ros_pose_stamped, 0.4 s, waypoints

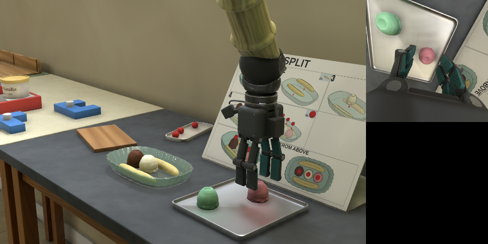R 742 -286 57, 0 0 -100, 99 13 0, 60. Base. Camera 61 -1048 467, 52 80 -28, 84 -55 -1
pose: {position: {x: 0.7421, y: -0.2858, z: 0.0575}, orientation: {x: -0.659, y: -0.752, z: 0.001, w: 0.001}}
gripper: {position: 0.0604}
base: {forward: 0.0000, left: 0.0000, turn_left: 0.000}

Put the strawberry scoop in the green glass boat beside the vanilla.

pose: {position: {x: 0.7417, y: -0.2861, z: 0.0367}, orientation: {x: -0.659, y: -0.752, z: 0.002, w: 0.000}}
base: {forward: 0.0002, left: 0.0000, turn_left: 0.000}
